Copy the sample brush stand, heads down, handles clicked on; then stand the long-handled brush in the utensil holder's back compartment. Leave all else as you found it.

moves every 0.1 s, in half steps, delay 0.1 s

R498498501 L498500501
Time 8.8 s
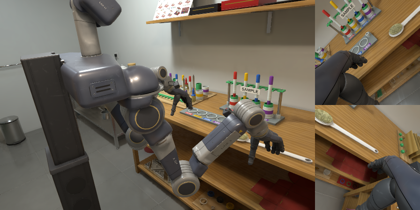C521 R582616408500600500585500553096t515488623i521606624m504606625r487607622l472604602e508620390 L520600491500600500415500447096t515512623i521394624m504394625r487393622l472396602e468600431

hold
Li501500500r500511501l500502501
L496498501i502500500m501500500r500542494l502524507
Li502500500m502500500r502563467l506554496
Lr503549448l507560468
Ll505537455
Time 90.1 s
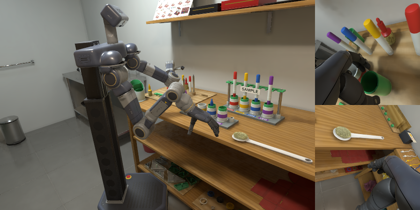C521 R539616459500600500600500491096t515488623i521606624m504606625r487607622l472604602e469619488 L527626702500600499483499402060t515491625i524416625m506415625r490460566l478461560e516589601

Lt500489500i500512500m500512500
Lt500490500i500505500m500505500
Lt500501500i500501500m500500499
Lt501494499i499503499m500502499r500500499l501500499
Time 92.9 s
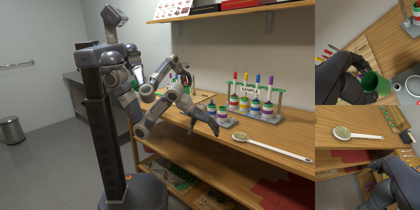C521 R539616458500600500600500491096t515488623i521606624m504606625r487607622l472604602e470620488 L544602600499600500424500435043t515483625i524426625m506426625r490457556l478458551e474588539

L555482417498522501500
L555486417498518501500
L554494420499514498500e501482491
L551504423499510498500e500488494
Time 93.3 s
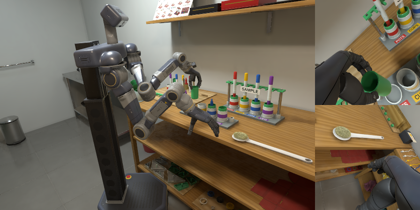C521 R539616458500600500600500491096t515488623i521606624m504606625r487607622l472604602e470620488 L556599581499600501415499447043t515483625i524426625m506426625r490457556l478458551e474585537

L539516439499506498500e499498498
L522530465
L510528486497502499500
L501514497
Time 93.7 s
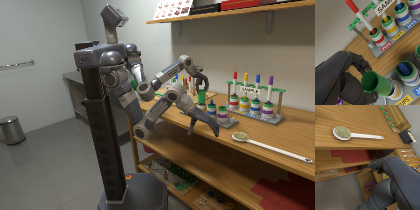C521 R539616458500600500600500491096t515488623i521606624m504606625r487607622l472604602e470620488 L563604572499600500414500450043t515483625i524426625m506426625r490457556l478458551e473586537

hold
L497498503500500500500
hold
L497500505
L496502506501500496500
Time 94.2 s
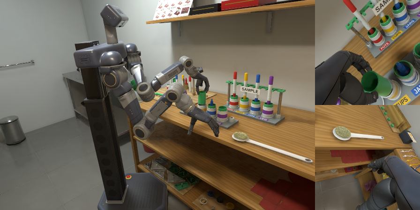C521 R539616458500600500600500491096t515488623i521606624m504606625r487607622l472604602e470620488 L563604572499600500413499450043t515483625i524426625m506426625r490457556l478458551e473586537

L496506506
L497512503
L499520503
L499528503
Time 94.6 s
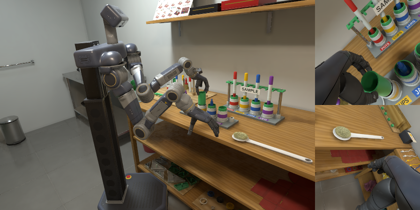C521 R539616458500600500600500491096t515488623i521606624m504606625r487607622l472604602e470620488 L562607572501600500414501450043t515483625i524426625m506426625r490457556l478458551e471589538

L497536503
L496540501
L498542501
L499542503e488516508
